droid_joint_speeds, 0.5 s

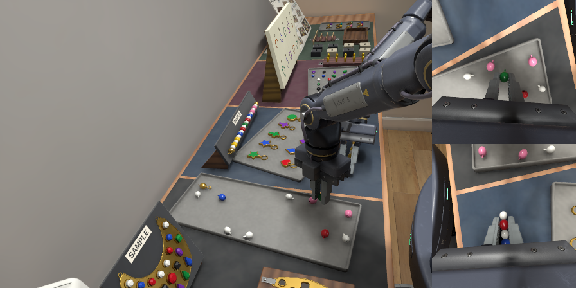R joints 37 36 57 125 -26 34 -57, 350 -45 856, -3 57 -82, 100 4 0, 15. L joints -18 19 5 116 -24 55 -73, 370 118 890, 0 -1 -100, -93 37 -1, 15. Torso joints 426. Base. Camera 205 719 1440, 49 -69 -53, -85 -50 -14

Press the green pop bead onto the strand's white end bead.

[0.00, 0.00, 0.00, 0.00, 0.00, 0.00, 0.00, 1.00, -0.47, 0.30, -0.01, -0.10, 0.06, -0.08, 1.19, 1.00, 0.000, 0.000, 0.000, 0.000]
